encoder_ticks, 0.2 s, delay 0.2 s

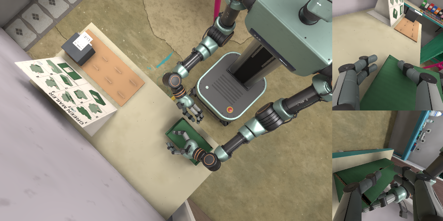R joints 5 -4 91 56 -85 -105, 479 -13 964, 13 86 -48, -34 50 80, 26, tips 0 -23 146, 12 20 146, -12 21 147. L joints 33 -7 49 52 -70 23, 624 -24 940, 20 -82 -54, -87 -40 28, 45, tips 0 31 146, 12 -31 147, -12 -31 147. Torso joints 841. Base. Camera 677 -25 2337, -9 -9 -99, -72 70 0
2107,2004,3084,2688,1077,857,26,0,-23,146,12,20,146,-12,21,147,2424,1966,2603,2641,1249,2307,45,0,31,146,12,-31,147,-12,-31,147,841,0,0,2048

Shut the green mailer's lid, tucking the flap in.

2141,2010,3113,2691,1065,863,26,0,-23,146,12,20,146,-12,21,146,2422,1968,2597,2634,1249,2297,44,0,31,145,12,-30,146,-12,-30,147,840,0,0,2048
